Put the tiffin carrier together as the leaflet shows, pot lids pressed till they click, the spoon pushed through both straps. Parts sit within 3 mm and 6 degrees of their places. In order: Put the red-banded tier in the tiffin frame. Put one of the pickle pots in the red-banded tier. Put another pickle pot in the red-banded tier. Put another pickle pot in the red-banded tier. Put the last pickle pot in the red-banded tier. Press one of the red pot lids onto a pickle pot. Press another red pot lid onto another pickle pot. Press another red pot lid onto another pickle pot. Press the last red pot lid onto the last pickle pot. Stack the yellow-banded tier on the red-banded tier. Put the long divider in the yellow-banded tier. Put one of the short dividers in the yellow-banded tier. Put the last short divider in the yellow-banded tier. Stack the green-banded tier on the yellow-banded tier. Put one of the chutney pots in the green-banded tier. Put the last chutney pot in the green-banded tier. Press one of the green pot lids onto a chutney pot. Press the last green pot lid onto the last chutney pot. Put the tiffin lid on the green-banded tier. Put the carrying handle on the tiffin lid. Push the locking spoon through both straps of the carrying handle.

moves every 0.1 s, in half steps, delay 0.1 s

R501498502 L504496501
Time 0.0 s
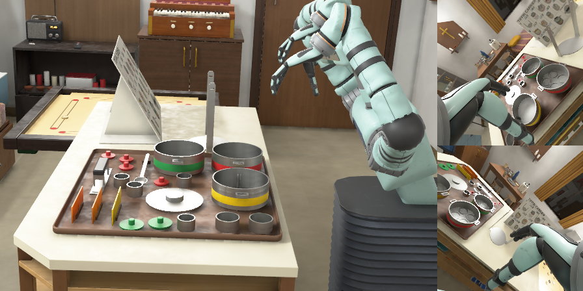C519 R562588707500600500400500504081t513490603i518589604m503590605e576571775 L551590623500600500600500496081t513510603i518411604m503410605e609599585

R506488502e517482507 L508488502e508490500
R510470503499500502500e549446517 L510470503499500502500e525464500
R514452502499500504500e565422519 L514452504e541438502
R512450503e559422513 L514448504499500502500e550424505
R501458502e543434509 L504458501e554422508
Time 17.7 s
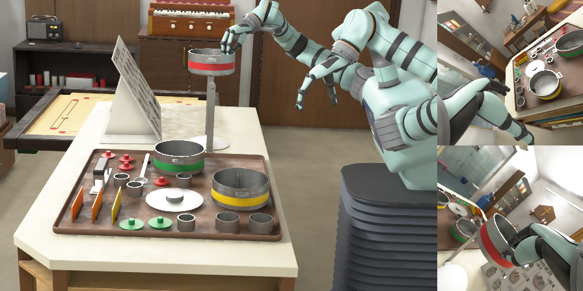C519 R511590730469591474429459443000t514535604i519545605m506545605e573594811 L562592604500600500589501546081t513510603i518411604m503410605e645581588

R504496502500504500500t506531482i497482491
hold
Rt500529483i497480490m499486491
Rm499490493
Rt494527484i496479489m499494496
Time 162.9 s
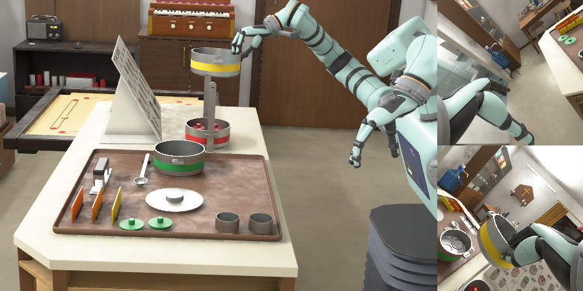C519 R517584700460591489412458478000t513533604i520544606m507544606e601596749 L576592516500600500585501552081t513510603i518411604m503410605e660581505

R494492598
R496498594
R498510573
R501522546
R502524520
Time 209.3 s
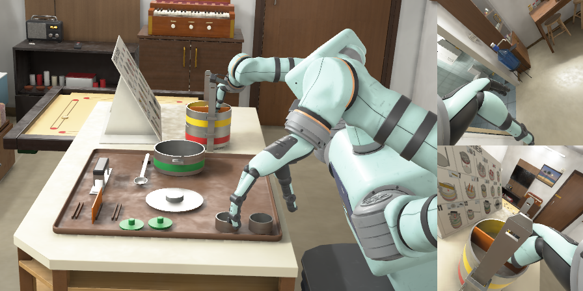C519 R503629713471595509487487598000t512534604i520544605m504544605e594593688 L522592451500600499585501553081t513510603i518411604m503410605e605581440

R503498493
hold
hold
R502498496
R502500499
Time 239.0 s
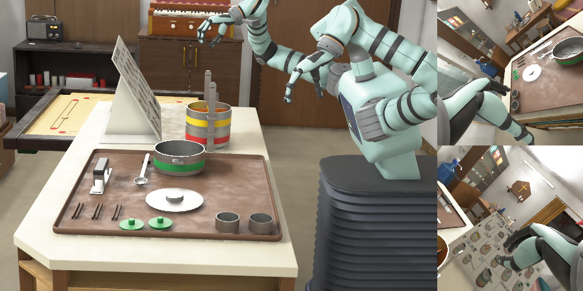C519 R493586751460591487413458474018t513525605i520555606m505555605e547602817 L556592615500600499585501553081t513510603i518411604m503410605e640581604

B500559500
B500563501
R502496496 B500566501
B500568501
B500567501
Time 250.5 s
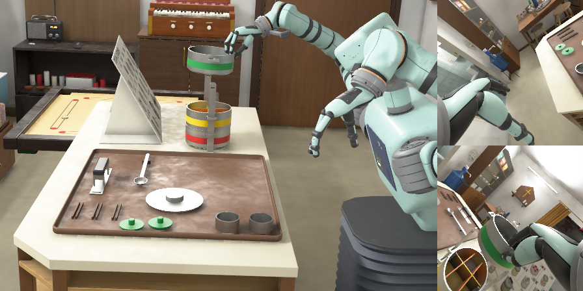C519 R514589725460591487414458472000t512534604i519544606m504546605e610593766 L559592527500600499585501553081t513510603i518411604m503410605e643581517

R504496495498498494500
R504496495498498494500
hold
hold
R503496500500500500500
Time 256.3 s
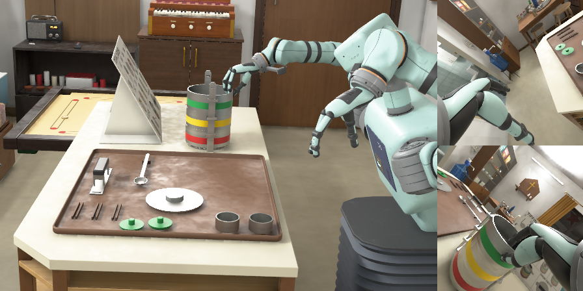C519 R514618724464592486411462474003t511532605i519546606m504547605e618594766 L559592527500600499585501553081t513510603i518411604m503410605e643581517

Rt501493500i500508500m500506500
Rt501493500i500507500m501506500
Rt501495500m501503500
hold
Ri501500500m501500500
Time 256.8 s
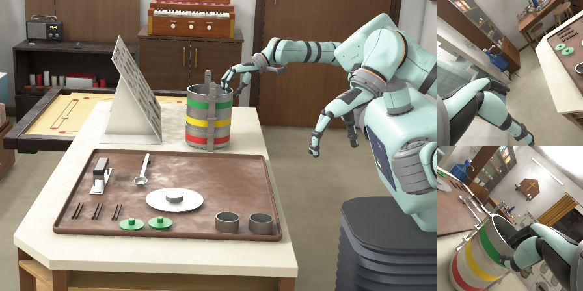C519 R514618725464592486411461474016t512525604i519553605m504554605e618594766 L559592527500600499585501553081t513510603i518411604m503410605e643581517

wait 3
R502496499
hold
hold
R504472499
R504446495
R505444469502492499500
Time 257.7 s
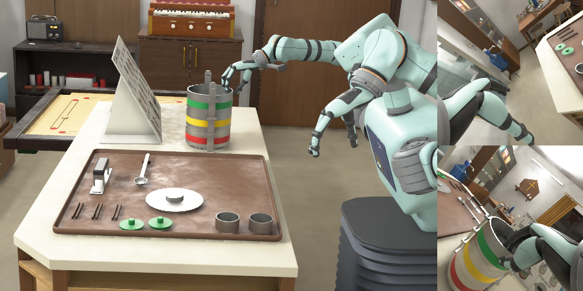C519 R514615724464592486411462474017t512524604i520554605m505554605e617594766 L559592527500600499585501553081t513510603i518411604m503410605e643581517

R510456437505484497500
R515484416507480495500
R519510406507476495500
R525522404505474497500
R528528404504472495500
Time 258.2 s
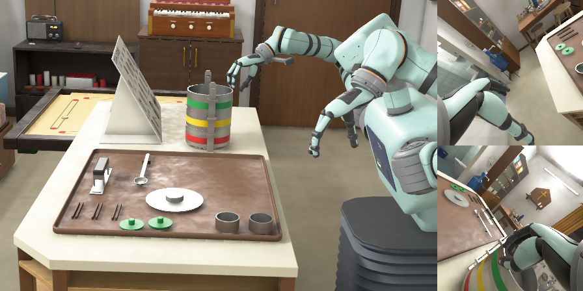C519 R519610705469594485416466458017t512524604i520554605m505554605e609593766 L559592527500600499585501553081t513510603i518411604m503410605e643581517

R528530404505472494500
R528532404505474494500
R528532404504474495500
R528530404504474495500e428498485
R528530404505474494500e422490476
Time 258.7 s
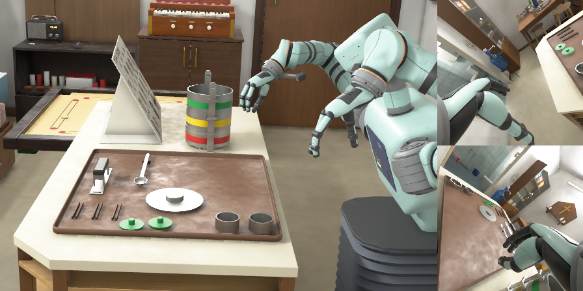C519 R528619679478596484428473436017t512524604i520554605m505554605e596594764 L559592527500600499585501553081t513510603i518411604m503410605e643581517

R528530404505472494500e415496469
R528530404505472494500e410500463
R527530406504474495500
R527530406505474497500
R528530404505474497500
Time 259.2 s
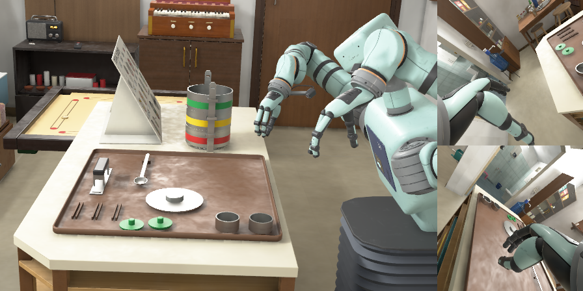C519 R538629653487598486445481419017t512524604i520554605m505554605e573592753 L559592527500600499585501553081t513510603i518411604m503410605e643581517

R528530404504474495500
R529530406504474495500
R528530407504474495500
R527528410504476495500
R524524422504480495500
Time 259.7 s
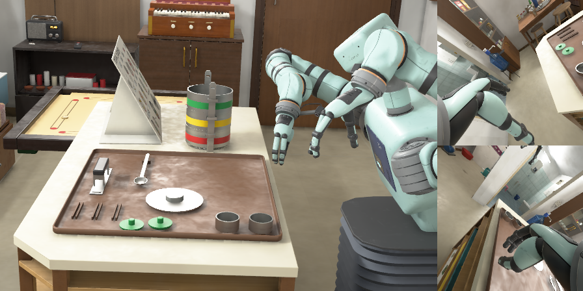C519 R547638628494599489466488407017t512524604i520554605m505554605e551594730 L559592527500600499585501553081t513510603i518411604m503410605e643581517

R518518439503482498500
R513512459502488499500
R508506477499494498500
R505500489497496500500
R504498495
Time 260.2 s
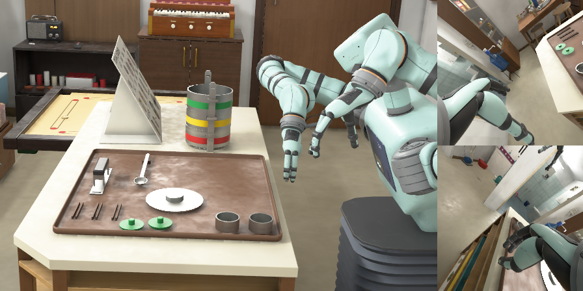C519 R552642615498600492477492403017t512524604i520554605m505554605e544597714 L559592527500600500585501553081t513510603i518411604m503410605e643581517

R504500495500498500500
R504500495
hold
hold
hold
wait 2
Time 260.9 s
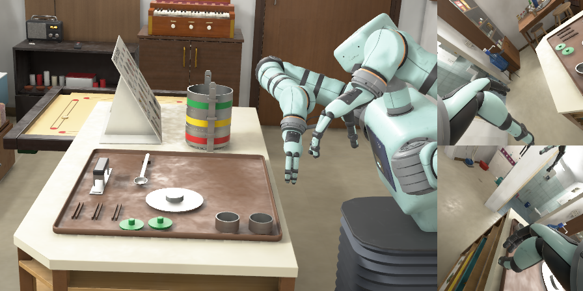C519 R552643613498600492479491403017t512524604i520554605m505554605e543597712 L559592527500600500585501553081t513510603i518411604m503410605e643581517

R501498504
hold
hold
hold
B502502500
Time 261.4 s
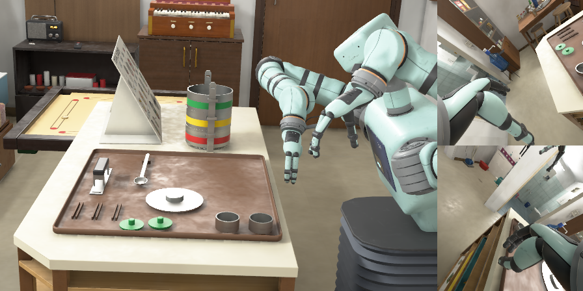C519 R552643614498600492478491403017t512524604i520554605m505554605e543598713 L559592527500600500585501553081t513510603i518411604m503410605e643581517

B510509500
B520519500
B528527500
B536534500
B541539500
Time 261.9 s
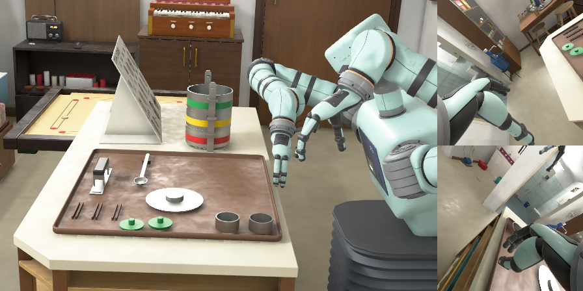C519 R542643605498600491478491403017t512524604i520554605m505554605e536598705 L550592518500600499585501553081t513510603i518411604m503410605e635581509

B543541500
R506496501 B543540500
B540537500
B535533500
B528526500
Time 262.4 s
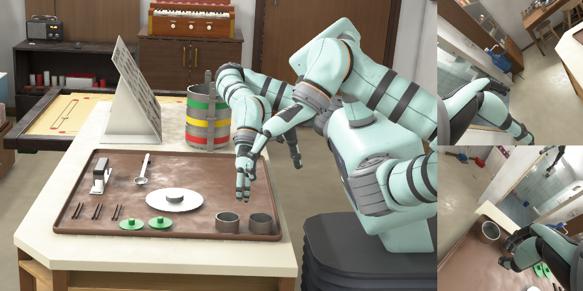C519 R520643582498600492478492403017t512524604i520554605m505554605e514598683 L527592494500600500585500553081t513510603i518411604m503410605e613581487

B518517500
B508507500
hold
hold
hold
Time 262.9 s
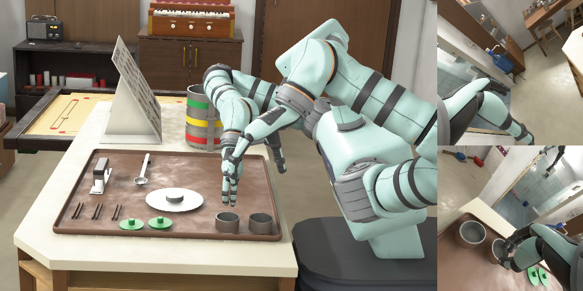C519 R514643576498600491478491403017t512524604i520554605m505554605e506597675 L522592489499600499585501553081t513510603i518411604m503410605e606581479

hold
hold
hold
hold
hold
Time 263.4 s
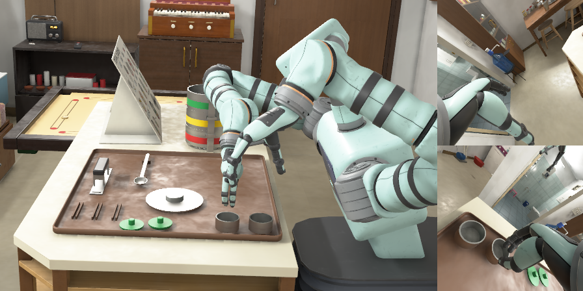C519 R514643576498600492478491403017t512524604i520554605m505554605e506598675 L521592489500600500585500553081t513510603i518411604m503410605e605581479

hold
hold
hold
hold
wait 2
R503514500
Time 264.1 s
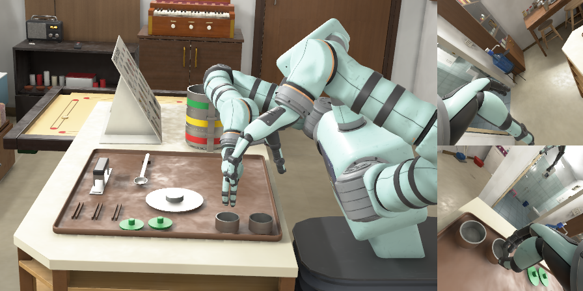C519 R514643576498600492478491403017t512524604i520554605m505554605e506598675 L522592489500600500585501553081t513510603i518411604m503410605e605581479

R503530500
R503534500
R503532500t500502500i500497500m500498500
R503524500t500505500i500494500m500495500
R501514502
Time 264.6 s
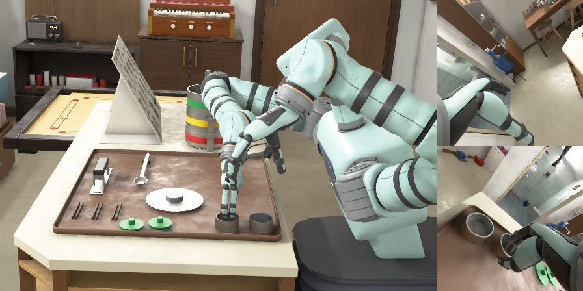C519 R514651576498600492478491403015t513525604i520552606m505553605e504603674 L521592489500600500585500553081t513510603i518411604m503410605e605581479

R501506502t500504500i500494500m500495500
Rt500504500i500494500m500495500
Rt500504500i500494500m500495500
Rt500504500m500495500
Rt500501500i499497499m500499500
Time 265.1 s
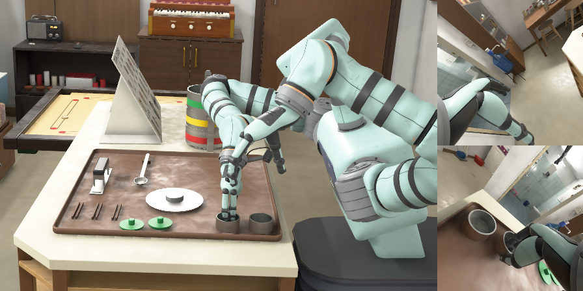C519 R514653576498600492478491403002t513531605i521545606m505545605e504605674 L522592489500600500585501553081t513510603i518411604m503410605e605581479

Rt501508497i498495498m500498498
R504494502t502515494i497492496m499495496
R504472502t502519492i497491496m499492495
R502446506
R496432522500510500500i498490496
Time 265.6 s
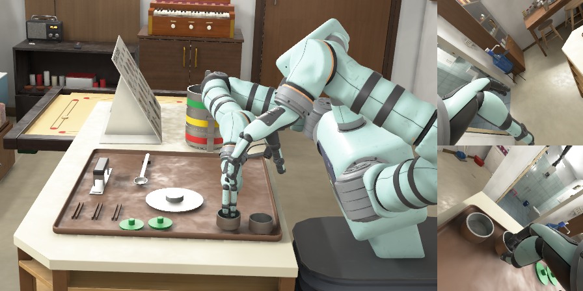C519 R514649576498600492478491403000t512533604i519543605m505545604e504603674 L521592489500600500585500553081t513510603i518411604m503410605e605581479

R490430541500520500500
R485438559500528500500
R482448571500534500500
R480450575500538500500
R479450578500538500500
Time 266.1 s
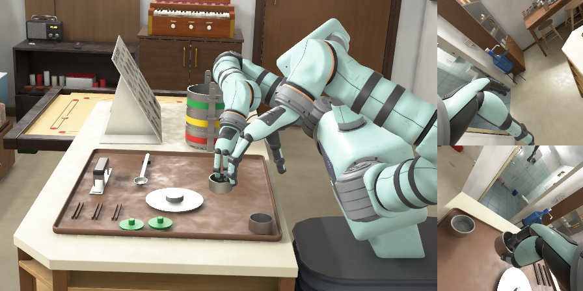C519 R509633590496600492456491411000t512533604i521543605m505545604e512590686 L522592489500600500585500553081t513510603i518411604m503410605e605581479

R479452578500538500500
R481452577502538499500
R481450577502538499500
R478450577501538502500
R478452577501538502500
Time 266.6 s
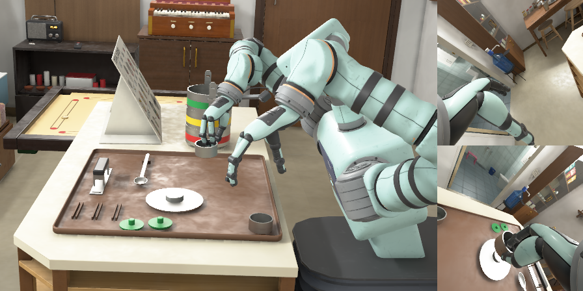C519 R502620610494600493427491432000t512533604i521542605m505545604e526583702 L522592489500600500585500553081t513510603i518411604m503410605e605581479

R479452578502538499500
R479450578502538499500
R479450578503538500500
R479452578503538500500
R481454577500538500500
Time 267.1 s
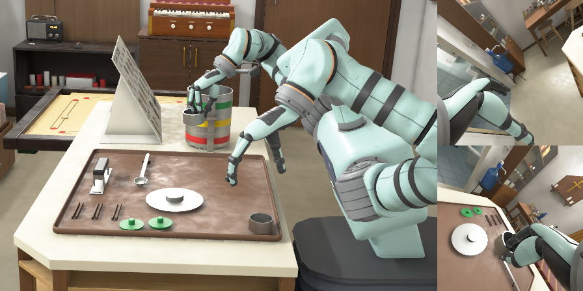C519 R494607631492600496408491461000t512533604i521542605m505545604e539580711 L522592489500600500585501553081t513510603i518411604m503410605e605581479

R485458579500538500500
R490464583503536500500
R497472593503522500500
R506480603
R514488607t504517493
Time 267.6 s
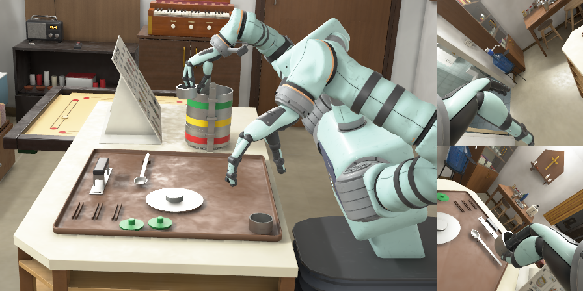C519 R489598654491600498401491487000t512533604i521542605m505545604e549582718 L521592489500600500585500553081t513510603i518411604m503410605e605581479

R520494608
R521498607
R520498605502502499500
R520496605
R522496604
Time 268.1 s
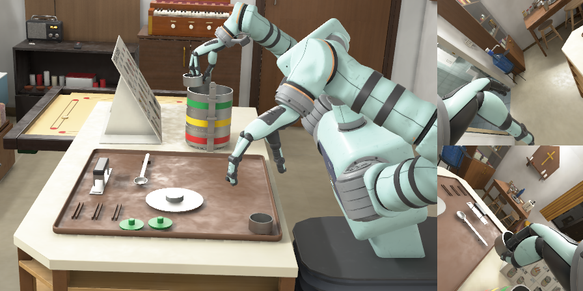C519 R492598684491600498401491488000t513533604i521543605m505545604e567592727 L522592489500600500585501553081t513510603i518411604m503410605e605581479

R522498604e540532508
R522498604
R520504601
R518514592
R513532560
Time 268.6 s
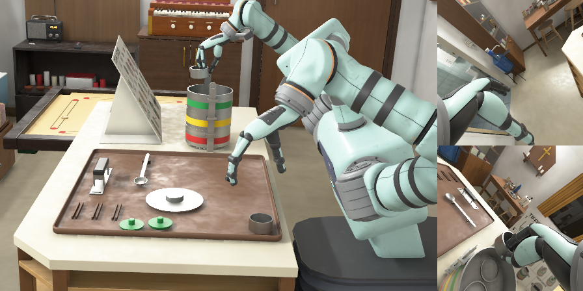C519 R495599713492600498401491488000t513533604i521543605m505545604e579600730 L522592489500600500585501553081t513510603i518411604m503410605e605581479

R507548524
R503542505
R502524499
R502508499
hold
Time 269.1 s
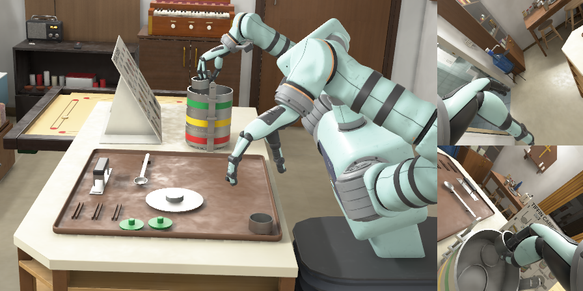C519 R496609718492600499401492488000t513533604i521543605m505545604e585604730 L522592489500600499585501553081t513510603i518411604m503410605e605581479

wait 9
R502498496
hold
hold
hold
hold
hold
hold
hold
hold
R501510502499500508500e508522501
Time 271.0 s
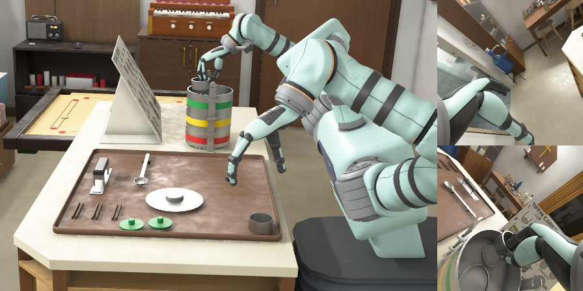C519 R496609718492600499401492488000t513533604i521543605m505545604e585604730 L522592489500600499585501553081t513510603i518411604m503410605e605581479

R501528504498500518500e526536499
R502544503499500523500
R507552503501500522500
R504538499500500514500
R502520499
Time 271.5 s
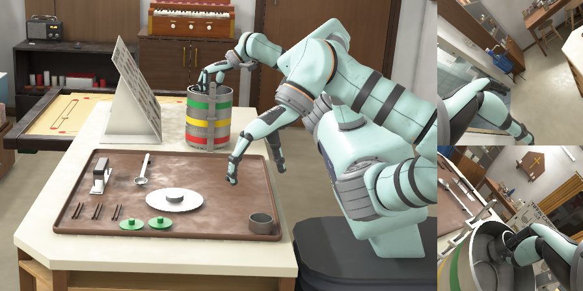C519 R496620719476597497404476489000t513533604i521543605m505545604e594613730 L522592489500600499585501553081t513510603i518411604m503410605e605581479

R502510499
R502506499
R503502498
R504500499500500497500
R503498500500500493500
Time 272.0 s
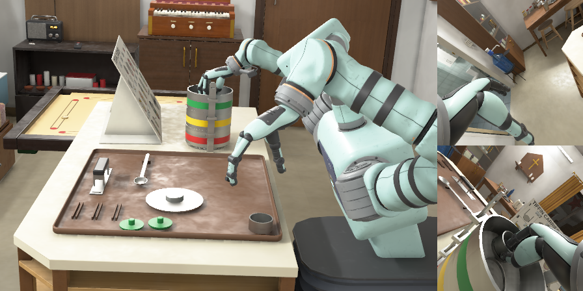C519 R496623719475597497404475489000t513533604i521543605m505545604e596615729 L522592489500600499585501553081t513510603i518411604m503410605e605581479

R502498499498500490500
R499498498499500488500
R499498498500500490500
R500498500498500494500
hold
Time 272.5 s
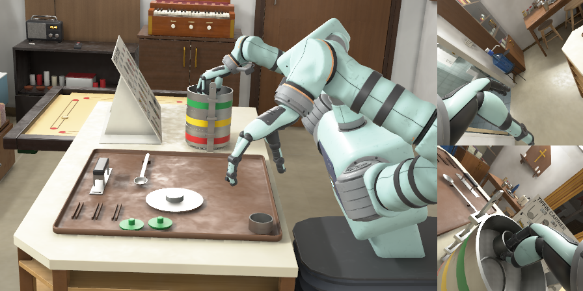C519 R496623719484599497402484489000t513533604i521543605m505545604e593611730 L521592489500600499585501553081t513510603i518411604m503410605e605581479

hold
hold
hold
Ri496489496m500493497
hold
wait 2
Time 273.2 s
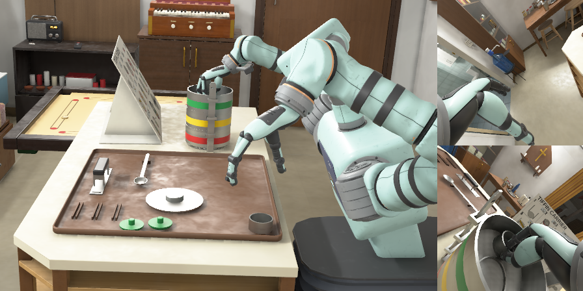C519 R496623719485599496402484489000t513533604i520542606m506545605e593611730 L522592489500600499585501553081t513510603i518411604m503410605e605581479

Rt503514495i498493497m499495498
R502494499t501505498i499498499m499498499
Rt500499500i500501500m500501500
Ri500502501m500502500
Rt501499500i500503501m500503500
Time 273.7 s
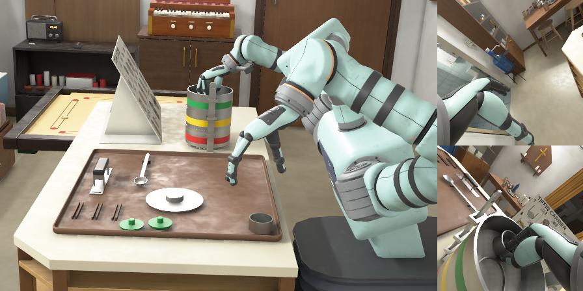C519 R495623719485599496402484489000t512531604i519541605m506545605e593611730 L522592489500600499585501553081t513510603i518411604m503410605e605581479

Rt501499500i501506502m500503500
Rt501495500i501508500m500506500
Rt500495500i500509499
Rt500497500i500507499
Rt501500500i500504499m499502500
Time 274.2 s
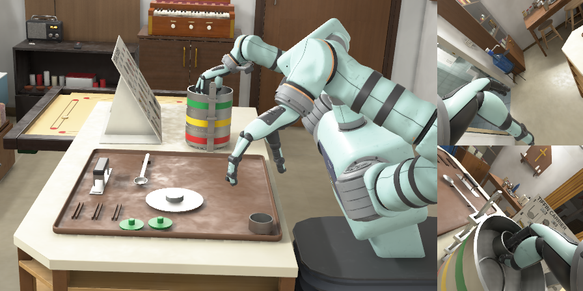C519 R495623719485599496402484489010t513527604i520548606m506551605e593611730 L522592489500600499585501553081t513510603i518411604m503410605e605581479

Rt500501500
hold
hold
R502494499
R502490499
R503470500e488498504
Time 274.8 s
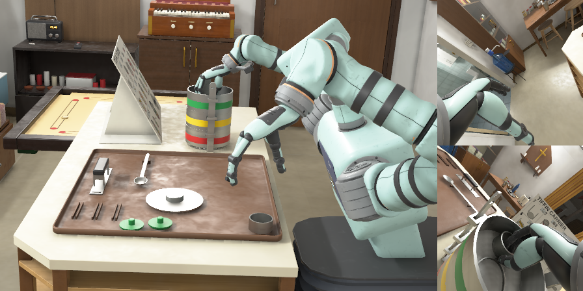C519 R495623719485599496402484489013t513526604i520552605m505553605e592611730 L522592489500600499585501553081t513510603i518411604m503410605e605581479

R504446499e479490505
R503424498e472476505
R502410489502498499500t500499500i500501500m500501500e462468505
R500414466502492499500
R497430441501484502500
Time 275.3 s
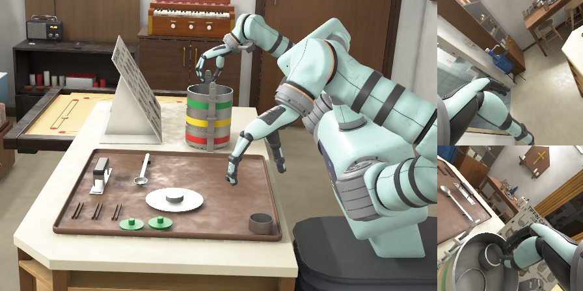C519 R496605717485599497402485487014t513526604i520553605m505553605e587606730 L522592489500600499585501553081t513510603i518411604m503410605e605581479

R497456419501476502500t500499500
R498480403502470499500
R498494396502468499500
R497498395500468500500
R495498396500468500500
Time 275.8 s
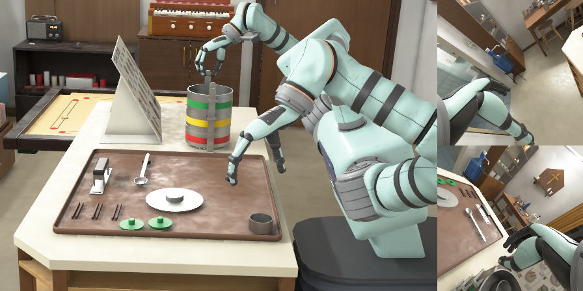C519 R496598693486599495408485463016t512525604i520553605m505553605e578600730 L522592489500600499585501553081t513510603i518411604m503410605e605581479

R495498396500468500500
R497498395499470498500
R497498395499470498500
R496498393500468500500
R497500395500468500500
